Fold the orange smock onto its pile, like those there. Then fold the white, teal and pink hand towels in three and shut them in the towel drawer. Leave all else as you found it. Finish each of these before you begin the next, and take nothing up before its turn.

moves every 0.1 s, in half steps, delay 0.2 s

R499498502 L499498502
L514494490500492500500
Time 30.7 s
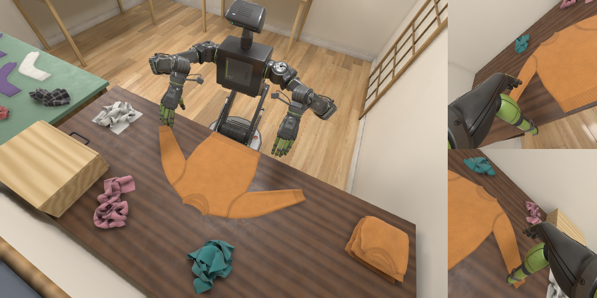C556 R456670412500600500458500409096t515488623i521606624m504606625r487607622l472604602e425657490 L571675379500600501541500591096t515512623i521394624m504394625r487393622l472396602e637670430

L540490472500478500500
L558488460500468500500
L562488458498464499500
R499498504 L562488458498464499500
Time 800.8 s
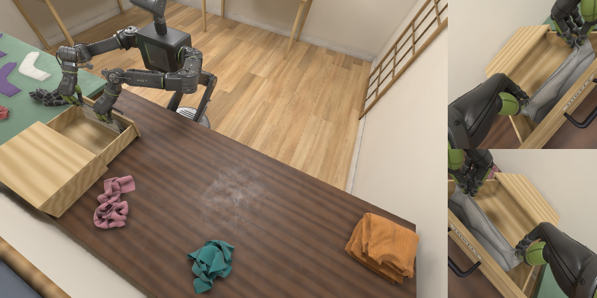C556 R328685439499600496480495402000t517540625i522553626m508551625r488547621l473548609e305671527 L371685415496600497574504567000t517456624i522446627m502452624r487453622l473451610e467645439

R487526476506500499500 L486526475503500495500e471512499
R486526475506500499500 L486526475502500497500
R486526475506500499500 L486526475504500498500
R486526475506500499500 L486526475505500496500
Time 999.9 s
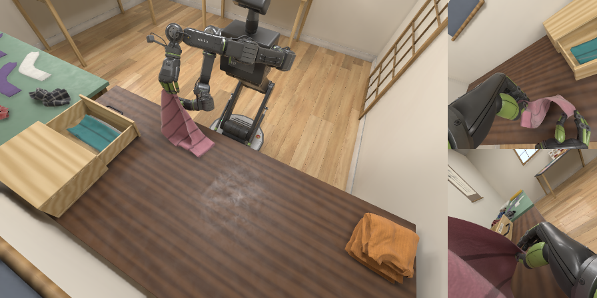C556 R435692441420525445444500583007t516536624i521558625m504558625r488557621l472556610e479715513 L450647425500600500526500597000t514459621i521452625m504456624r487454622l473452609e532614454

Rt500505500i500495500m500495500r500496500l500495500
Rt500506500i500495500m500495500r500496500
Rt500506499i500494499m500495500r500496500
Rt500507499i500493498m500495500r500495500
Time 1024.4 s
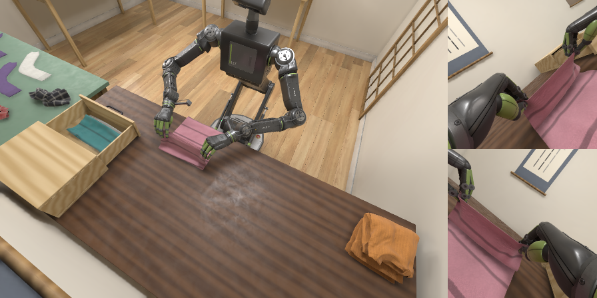C556 R438698404492573432492432427000t512550623i523551626m502554627r488547621l472549610e430688530 L486698378441573466563568536000t514459621i521453625m504455625r487454622l473452609e603684426

R486480475506500499500 L485480472503500492500e474452479
R488484479507500497500 L486484478502500494500e476456483
R492488484506500499500 L490488483502500497500e480464486
R498500496499500502500 L500498497500500500500e494496498
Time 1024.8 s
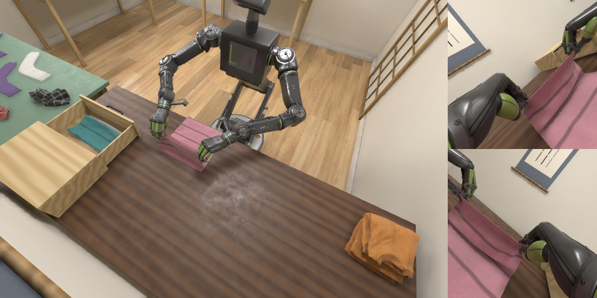C556 R434694398492577437491436424000t512550623i523551626m502554627r488547621l472549610e428678522 L482695371445577468567564538000t514459621i521453625m504455625r487454622l473452609e596671420

R505512511494500501500 L508512513497500505500
R512520521492500501500 L515520523494500508500
R514524525489500502500 L517526527496500509500
R515528528490500500500 L519528528496500509500
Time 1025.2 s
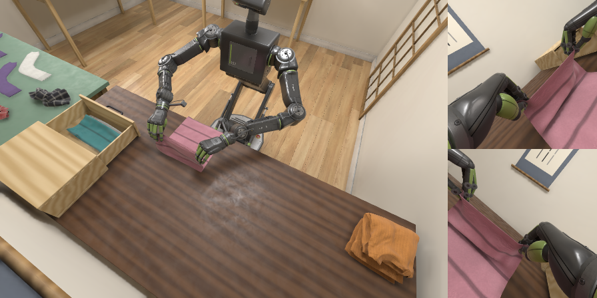C556 R434695397492577437491436424000t512550623i523551626m502554627r488547621l472549610e428679522 L482695370445577468567564538000t514459621i521453625m504455625r487454622l473452609e597672421

R516528529490500500500 L518528530494500508500
R516526529490500503500 L518526530494500508500
R515528528492500501500 L518528530495500507500
R515526528492498501500 L517526527495500507500
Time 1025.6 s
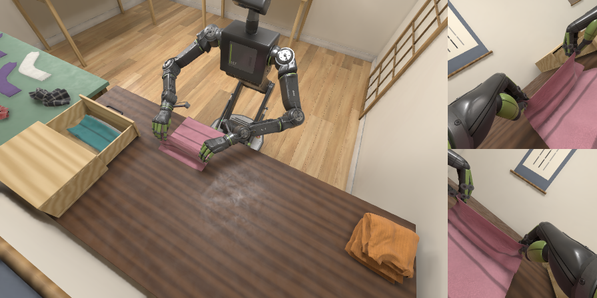C556 R437701402492572431491431428000t512550623i523551626m502554627r488547621l472549610e432690528 L485701376440572465562569536000t514459621i521453625m504455625r487454622l473452609e601685427

R515524528494500501500 L517524527
R516522526494500501500 L517524527499500504500
R515522523e517526524 L517522524499500504500
R508512516497500500500e510512514 L510512517498500503500
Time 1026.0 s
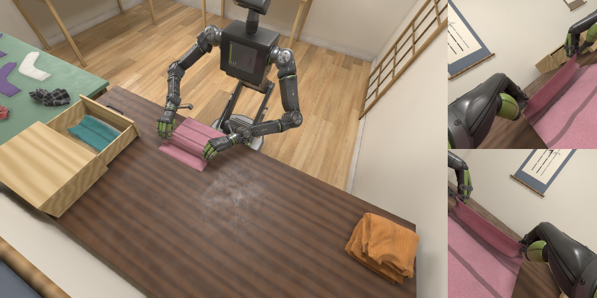C556 R440708409491568427492427432000t512550623i523551626m502554627r488547621l472549610e438700536 L489708383437568463559573534000t514459621i521453625m504455625r487454622l473452609e606697436

Re502502504
hold
hold
hold
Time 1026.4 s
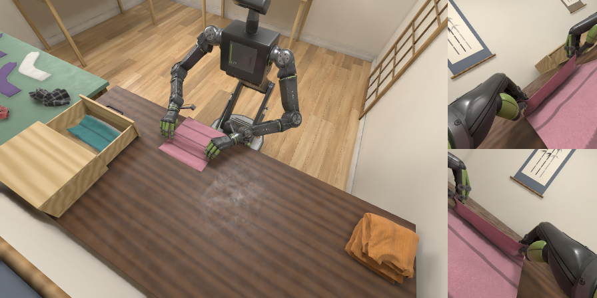C556 R442710411491567426492425434000t512550623i523551626m502554627r488547621l472549610e439702538 L491710385436566462558575533000t514459621i521453625m504455624r487454622l473452609e606700439

hold
R502498504t508531481i496479489m503487493r500502501l499502500 L503498502t506473486i497519490m501507495r500497500l499498501
R505498506t505510493i498497497m502498496r499509501l498509501 L504498505t504489495i499503497m500492501r499489501l498492501
R504498508t503484501i499511500m501512499r499521502l498517501 L504500508t502509502i500486501m500482501r500480500l499481501
R504498508498498499500t503479502i499516501m500515500r500516500l500517500 L506500509500502500500t502517503i500481501m501478501r500481500l500483500
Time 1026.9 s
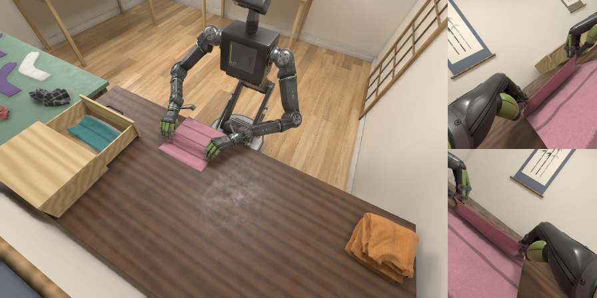C556 R442710411491567426492426434000t512550623i523551626m502554627r488547622l472549610e439702538 L491710385436567462558575533000t514459621i521453625m504455624r487453622l473451609e606700439

R506500509t504471503i498519500m502513499 L506498509t502521504i499479500m501482500r501490499l501487500
Rt501480501i499512499m501507499r501506499l501506499 L504498508t500513502i499487500r500493499l501493499
R504498505t500492500i499504499m501502499r500505499l501505499 Lt500504501i500495500m500496500l501495499
Rm500499500 Lt500499500r500497500
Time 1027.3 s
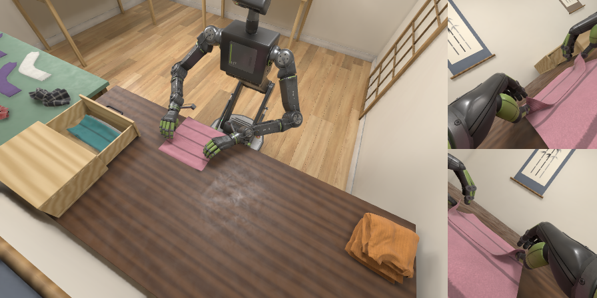C556 R443710413492566426492425434020t515532624i521566626m503568626r487565622l471567610e440703540 L492710387436567463558575533023t515472624i521435626m504434625r487433622l472433610e608700439

hold
Li500501500
Rt500501500
hold
hold
